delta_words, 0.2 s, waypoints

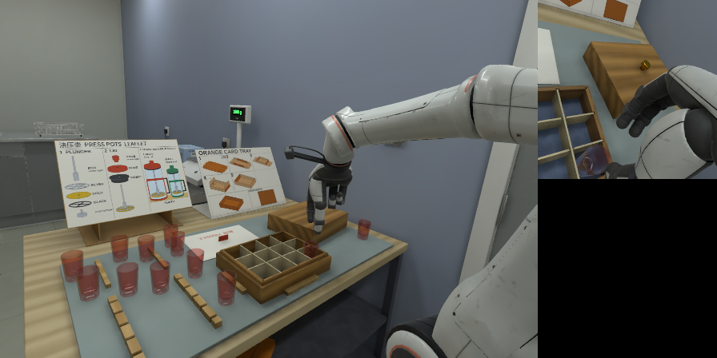R 151 281 722, 1 100 0, 7 0 100, 49, tips 21 31 177, 34 102 178, 9 101 178, -14 57 94, -31 56 84. Base. Camera 1278, 1 23 97, 100 -6 0

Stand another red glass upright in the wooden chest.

R right 25 up 24 away 25 cw 3t500500500i500500500m500500500r500500500l501499501 B500500500
